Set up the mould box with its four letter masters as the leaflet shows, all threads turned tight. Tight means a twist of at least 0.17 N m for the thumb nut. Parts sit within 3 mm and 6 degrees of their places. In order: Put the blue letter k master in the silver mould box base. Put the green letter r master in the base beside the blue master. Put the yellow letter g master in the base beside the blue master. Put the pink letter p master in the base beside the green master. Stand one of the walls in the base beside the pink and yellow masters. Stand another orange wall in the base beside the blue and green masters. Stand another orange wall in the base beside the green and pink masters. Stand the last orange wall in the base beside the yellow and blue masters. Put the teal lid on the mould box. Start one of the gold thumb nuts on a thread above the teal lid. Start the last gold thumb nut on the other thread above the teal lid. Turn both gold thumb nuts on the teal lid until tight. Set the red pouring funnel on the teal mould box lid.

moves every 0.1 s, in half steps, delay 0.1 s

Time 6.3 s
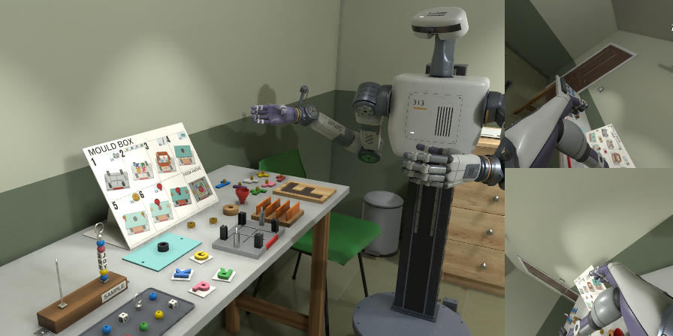C517 R516572655468488406406497533096t515488623i521606624m504606625r487607622l472604602e626620704 L592567496417489554555500584096t515512623i521394624m504394625r487393622l472396602e695622536

hold
R500498500 L500496500
R500490500e500488500 L500488500e500488500
R500476500e500476500 L500476500e500476500
R500464500e500464498 L500466500e500464502
R500456500e500456500 L500456500e500456500
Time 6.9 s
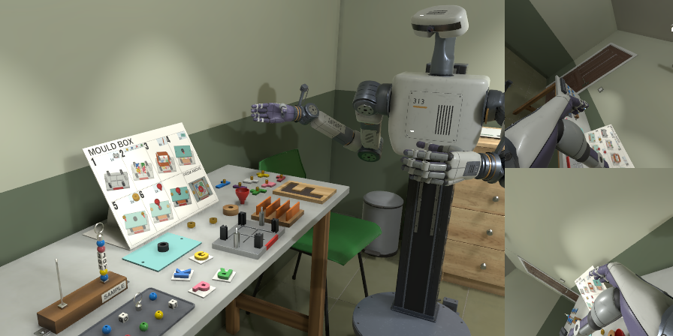C517 R516570655468488406406497533096t515488623i521606624m504606625r487607622l472604602e625618704 L592565496417489554555500584096t515512623i521394624m504394625r487393622l472396602e695620536

R500446500e497448506 L500446500e500450498
R500442500e497446508 L500442500e498448496
R500444500e497448506 L500444500e498450496
R500450500e500452502 L500450500e500452498
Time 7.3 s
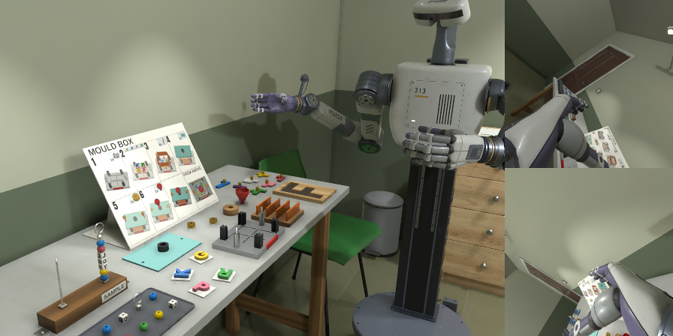C517 R516558655468488406406497533096t515488623i521606624m504606625r487607622l472604602e625606706 L592553496417489554555500584096t515512623i521394624m504394625r487393622l472396602e694608536

R500454500e500454500 L500454500e500454500
R500458500e502456496 L500458500e502456502
R500458500e500456496 L500458500e500456502
R500454500e500456498 L500456500e500454500
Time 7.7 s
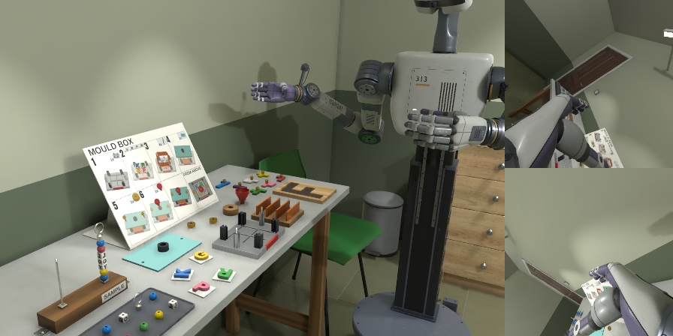C517 R516550655468488406406497533096t515488623i521606624m504606625r487607622l472604602e625599706 L592545496417489554555500584096t515512623i521394624m504394625r487393622l472396602e694601535

R500452500e500454502 L500452500e500454500
R500452500e500454502 L500452500e500454500
R500454500e500454500 L500454500e500454500
R500456500e500456498 L500456500e500456500
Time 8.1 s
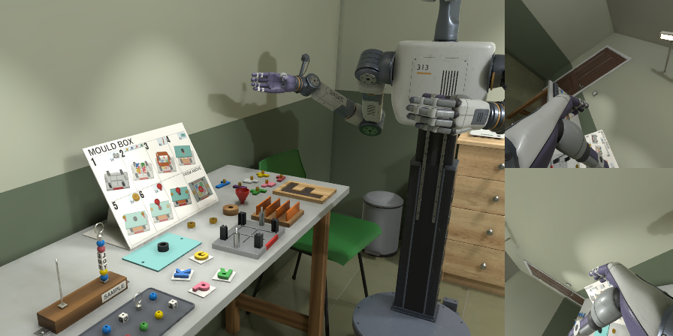C517 R516541655468488406406497533096t515488623i521606624m504606625r487607622l472604602e625590706 L592536496417489554555500584096t515512623i521394624m504394625r487393622l472396602e694592535

R500458500e502456498 L500458500e502456502
R500456500e502456498 L500456500e502456502
R500454500e500454498 L500456500e500454500
R500454500e500454500 L500454500e500454500
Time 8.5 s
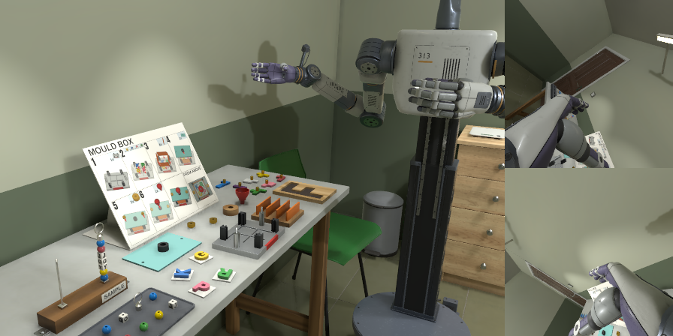C517 R516532655468488406406497533096t515488623i521606624m504606625r487607622l472604602e625581706 L592527496417489554555500584096t515512623i521394624m504394625r487393622l472396602e694583536

R500458500e500456498 L500456500e500456502
R500464500e503460494 L500464500e502458504
R500474500e505470491 L500474500e501468506
R500486500 L500488500e502482504
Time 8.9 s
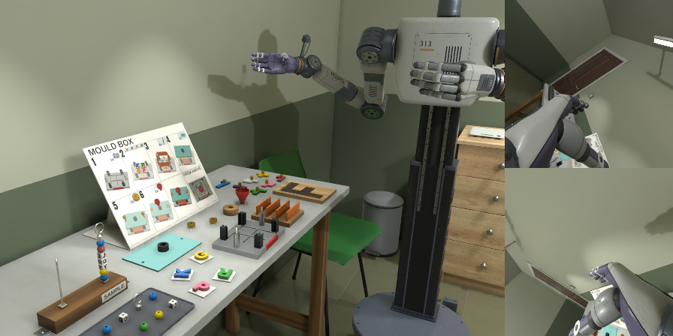C517 R516524655468488406406497533096t515488623i521606624m504606625r487607622l472604602e625572705 L592519496417489554555500584096t515512623i521394624m504394625r487393622l472396602e695574536

hold
hold
hold
hold
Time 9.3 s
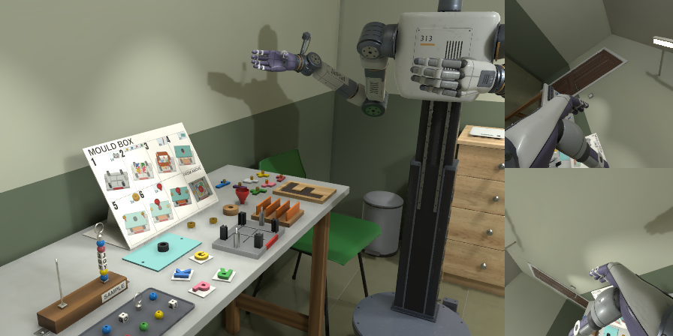C517 R516522655468488406406497533096t515488623i521606624m504606625r487607622l472604602e626570704 L592517496417489554555500584096t515512623i521394624m504394625r487393622l472396602e695572537

hold
B501500498
B504500493
B509500485
B514500478
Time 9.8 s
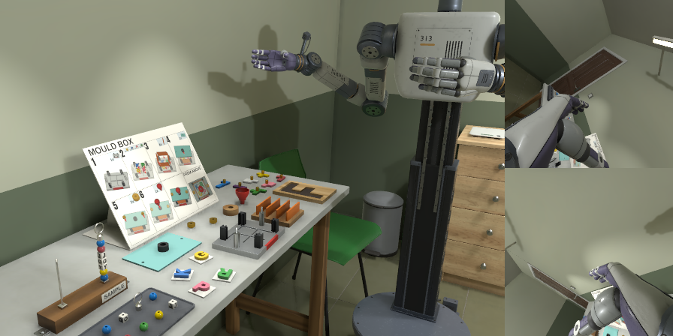C517 R516522655467488406406497533096t515488623i521606624m504606625r487607622l472604602e626570704 L591517496417489555555500583096t515512623i521394624m504394625r487393622l472396602e694572536

B518500471
B523500464
B527501457
B532502451
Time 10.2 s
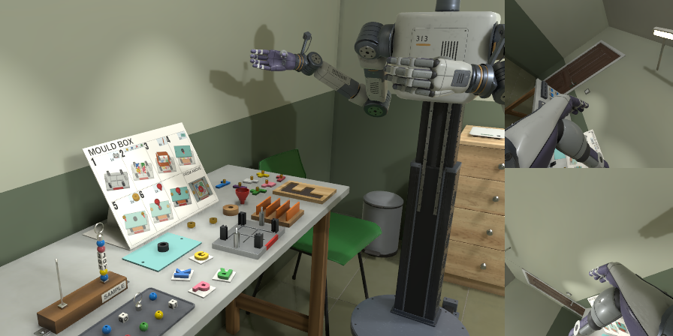C517 R514522662459488410409497542096t515488623i521606624m504606625r487607622l472604602e629570699 L574517496423489562563500578096t515512623i521394624m504394625r487393622l472396602e678572524

B537503445
B542505440
B547508434
B551511430
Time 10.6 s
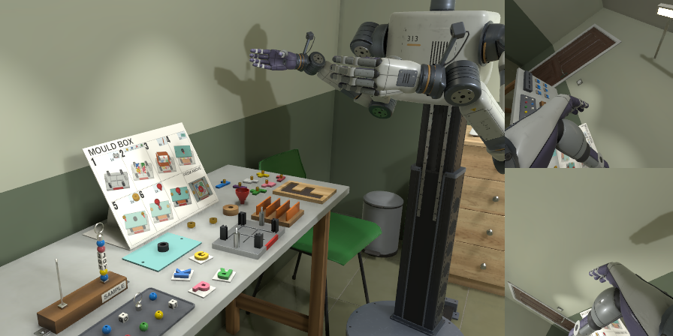C517 R514522670447488416416497554096t515488623i521606624m504606625r487607622l472604602e631570692 L550517497432489573573501568096t515512623i521394624m504394625r487393622l472396602e659572512

B554515426
B559519421
B562523417
B562528417
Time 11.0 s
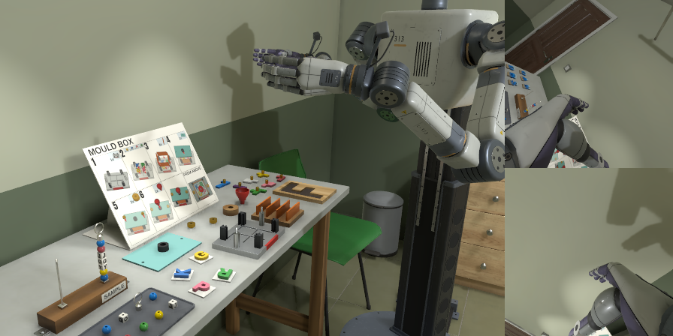C517 R516522678430488429429497571096t515488623i521606624m504606625r487607622l472604602e636570674 L515517502449489585586501551096t515512623i521394624m504394625r487393622l472396602e625572493

B563534414
B562538412
B562543410
B558546411
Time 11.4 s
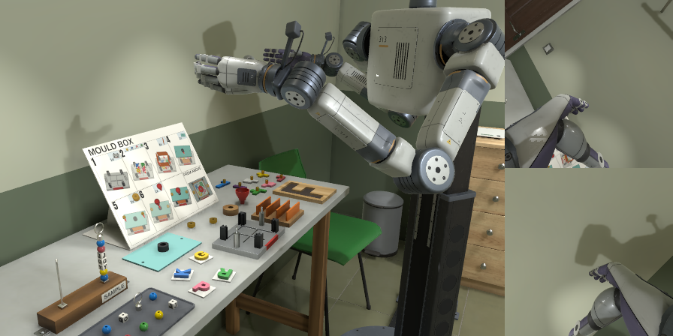C517 R525522680415488449449497586096t515488623i521606624m504606625r487607622l472604602e640570648 L481517509472489595596501529096t515512623i521394624m504394625r487393622l472396602e585572475

B556551411
B552553412
B548555412
B541555416
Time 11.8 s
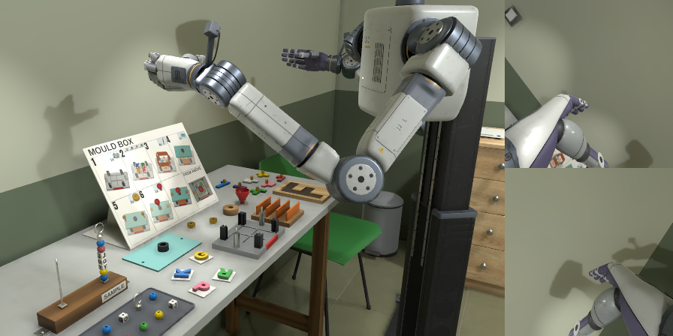C517 R539522675405488472472497596096t515488623i521606624m504606625r487607622l472604602e643570614 L453517521497489599600500503096t515512623i521394624m504394625r487393622l472396602e546572461

B535555418
B531554421
L504498502 B526553424
B521550430
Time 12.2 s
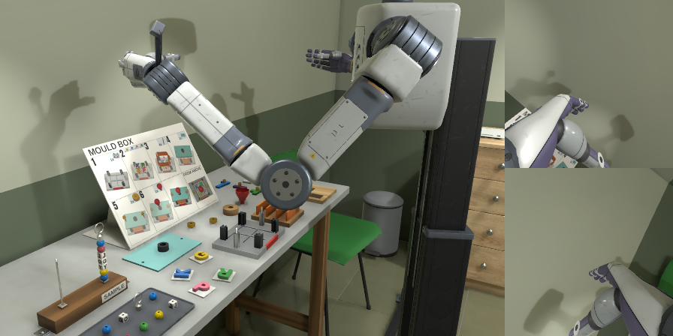C517 R558522664401488495496497600096t515488623i521606624m504606625r487607622l472604602e644570580 L438517535520488597598500479096t515512623i521394624m504394625r487393622l472396602e513572455

B517546434
B513542438
B509538443
B507534449
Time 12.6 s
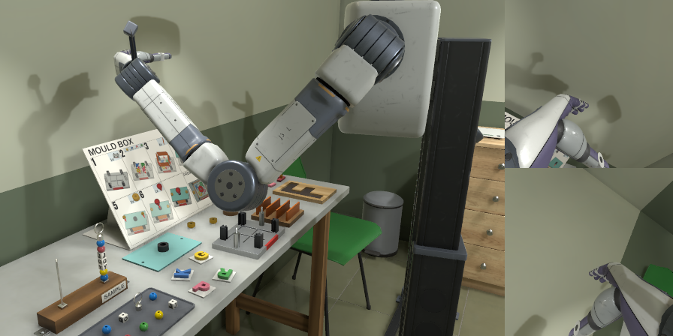C517 R575522650402488515515496599096t515488623i521606624m504606625r487607622l472604602e644570552 L433517546539488591592500461096t515512623i521394624m504394625r487393622l472396602e491572454

B505529456
B503524462
B502520469
B501515476
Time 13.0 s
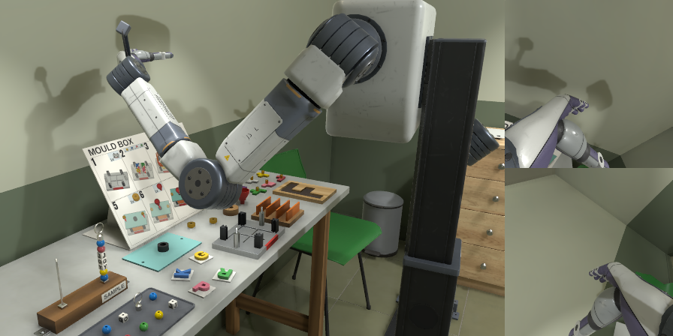C517 R589522639405488528528497596096t515488623i521606624m504606625r487607622l472604602e644570532 L434517555551488586586500449096t515512623i521394624m504394625r487393622l472396602e479572455

B501510483
B500506490
hold
hold
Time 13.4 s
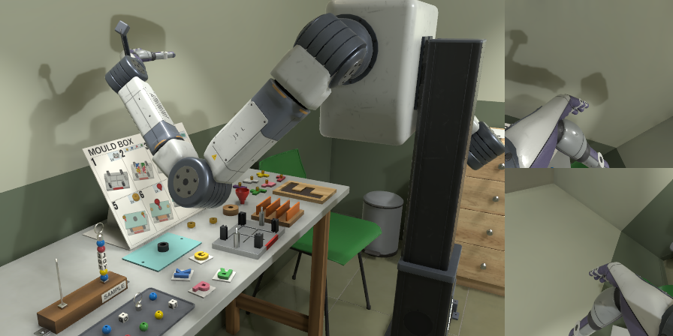C517 R594522634406488533533497594096t515488623i521606624m504606625r487607622l472604602e643570524 L435517559555488583583500445096t515512623i521394624m504394625r487393622l472396602e475572456

hold
hold
hold
hold
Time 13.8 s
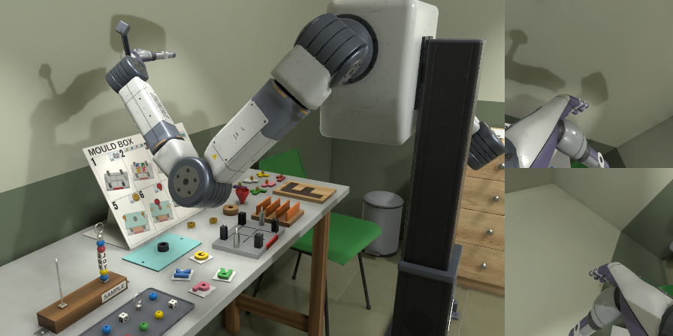C517 R594522634406488533533497594096t515488623i521606624m504606625r487607622l472604602e643570524 L435517559555489583583500445096t515512623i521394624m504394625r487393622l472396602e475572456

hold
Li499500500m500504500
Li498500500m500524497r500516501l500505502
Li496500500m501550480r500543492l502529507
Li495500500m502555456r502562465l506558491
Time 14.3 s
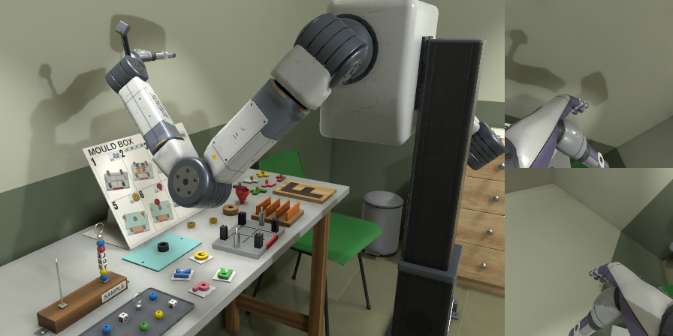C517 R595522634406488533533497594096t515488623i521606624m504606625r487607622l472604602e643570524 L435517559555489583583500445096t515512623i520394624m504402625r487397622l472397603e475572456

Lm502534457r503548448l507558463
Lm501512474l505533455
Lm500503492l501507467
Lm500501495r500500495l500500489
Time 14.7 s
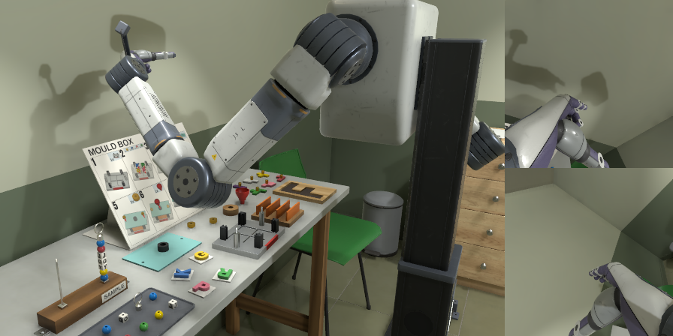C517 R594522634406488533533497594096t515488623i521606624m504606625r487607622l472604602e643570524 L435517559555489583583500445071t515512623i515396624m506455580r490460574l479462573e475572456

Lr500499495l500500495
Lr500499496
Ri501500500m501500500r500484501l500495502 Lr500500498
Ri502500500r500456492l502471507
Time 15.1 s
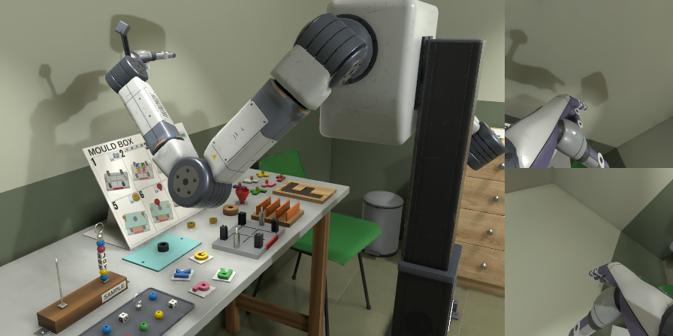C517 R594522634406488533533497594096t515488623i521606624m504606625r487607622l472604602e643570524 L435517559555489583583500445071t515512623i515396624m506456575r490460567l479462560e475572456

Ri502500500m502500500r502438465l506442491
Rr503452448l507442463
Rr502479458l505467455
Rl501493467
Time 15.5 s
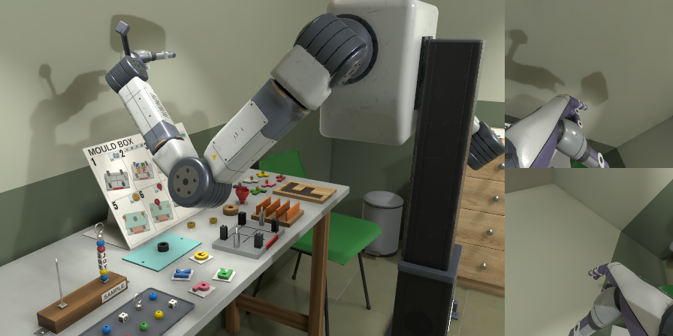C517 R594522634406488533533497594096t515488623i523606624m506606625r489543589l478546594e643570524 L435517559555489583583500445071t515512623i515396624m506456575r490460567l478461560e475572456

Rr500500495l500500489
Rt500503501i501496501m500496500r500500496l500500495 Lt500497501i500503501
R491512495509500493500t500512501i501485501m500488500 L506516487499498512500t500488501i500512501
R477526487520502482500m500488500l500501498 L511534471497494526500t500489501i500512501
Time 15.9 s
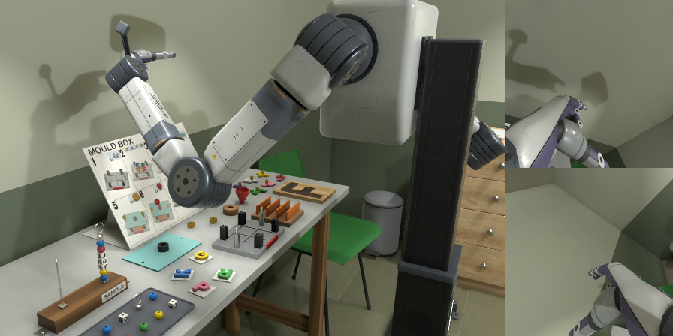C517 R594522634406488533533497594096t515488623i523604625m506606625r490540569l479538562e643570524 L435517559555489583583500445070t515512623i515397625m506456575r490460567l478461560e475572456

R460546479536500468500t500512500i500489500m500488500e434548482 L516560448495492546500t500487500i500511499
R447560472547500457500t500511500i500489500m500488500e426544475 L522578430493490560500t500489500i500510500
R437570469556496452500t500513500i500488500m500488500e429538474 L527592421490492569500t500488500i500511500
R435572466558492452500t500513500i500489500m500488500e436528476 L531594421489496573500t500487500i500513500
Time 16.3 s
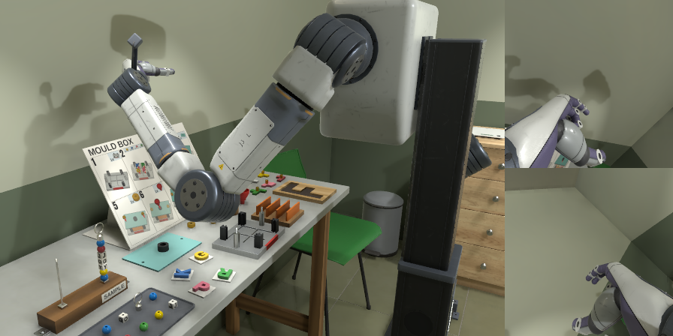C517 R588530631405499531530471591070t515504624i524587626m506590625r490540567l478539560e632578521 L438528550551506586583521449047t515496624i515413625m506456575r490460567l478461560e480577446

R435574466560488451500t500511500i500488500m500488500e451520486 L532594419489500577500t500489500i500511500
R435576468560484449500t500510500i500488500m500488500e475512493 L534598419487502577500t500490500i500505500
R433578468562480449500t500509500i500487500m500488500e500502504 L534602419485504579500t500501500i500502500r500500499
R433576468560476451500t500510500i500494500m500488500e525492513 L534600419483508577500t500493499i500511498m500500498r500499498l501499499
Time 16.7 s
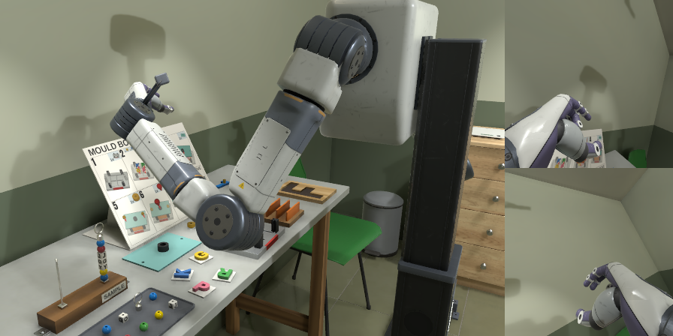C517 R575545624406519528508432573040t515518624i524572626m506574625r490540567l478539560e622582518 L443548534539535585564556447026t515482624i515426626m506456575r490460567l478461560e492583431

R433578466560472451500t500510500i500494500m500495500e545484525 L536600418481512578500t500498500i500502500m500500499r500499500l500499500
R433578466558470452500t500503500i500498500m500498500e556482539 L536600420477514576500t500491499i500508499m500500499r500500499l500500499
R433576468556466454500t501507498i499493498m500495498r500501498l501500499e545490549 L535602422475516574500t500500501i500496500m500500501r500500501l500500501
R431578468556460454500t500503500i500499500m500497500r500500499l501500500e527500560 L535604422473520573500t500501500
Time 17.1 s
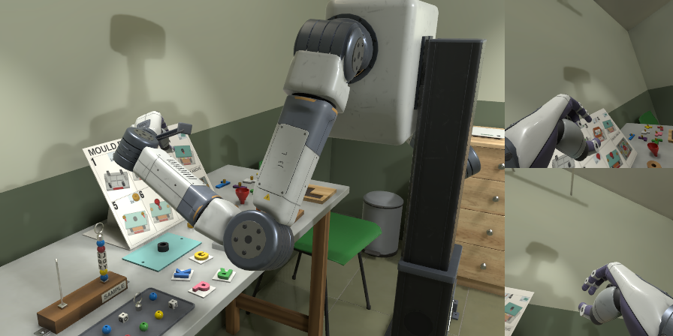C517 R561561617411539523472412539020t515528625i524563626m506565626r490540567l478539560e629580522 L449568518519561577526573437019t515478624i516431625m506456573r490459566l479461559e504584418

R429578468553456456500t500508498i499496499m500496499r500500499l500500499e535494577 L534604419469522573500
R431578468551454458500t501514496i499494498m500495498r500500497l500500497e554478593 L533602421468522571500
R433576468547450459500t500499500i500501500m500501500r500500501l500500501e548478606 L533596425466522565500
R433576468547446461500t499495502r500500501e523486613 L532586435469520557500
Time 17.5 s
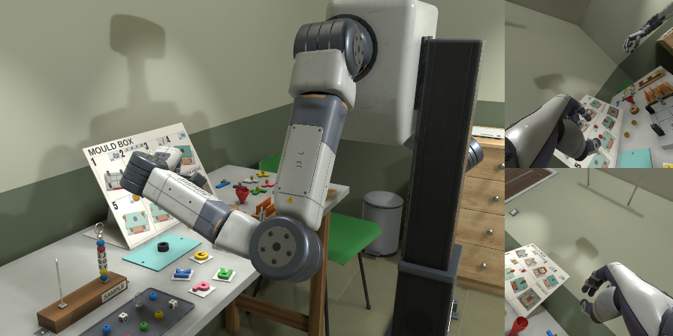C517 R548577611420557517441419495007t516537622i523558624m506559624r490540565l479539558e636579536 L455589501493577563483561423021t515479624i516428625m506456574r490460566l479461560e515582406

R431578470542444465500t499492503l500500502e501494617 L522568448475516543500
R427578467540442466500 L514552463480512530500
R431572470536444468500 L507532479486508516500
R441564473532448471500 L503514492493504507500
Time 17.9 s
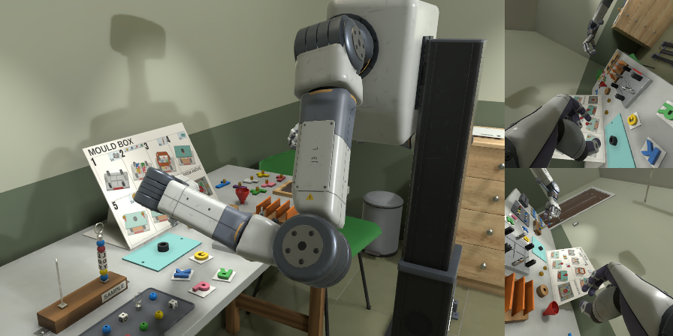C517 R535593604431572508435444449014t515532624i524561625m506562625r490540566l478539560e638577558 L459604490474582551457537418021t515479624i516428625m506456574r490460566l479461560e522578398

R456550481523458478500
R469536486516468486500
R483520492509482493500
R493508495504492496500
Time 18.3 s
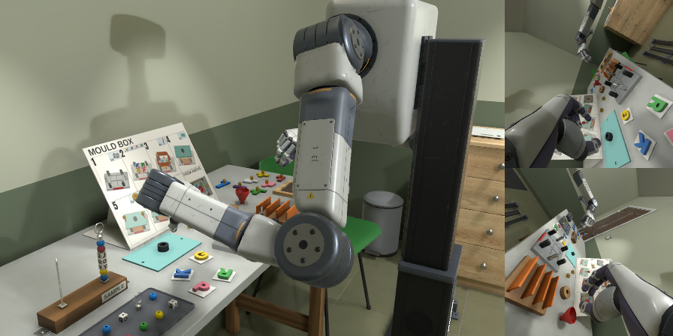C517 R525605600442582502447464423015t515532625i524561625m506562625r490540566l478539560e631576576 L459606489472583549454533417021t515479624i516428625m506456574r490460566l479461560e522577397

hold
hold
L500512500497488494500t500504500i500495500
L500524502494476485500
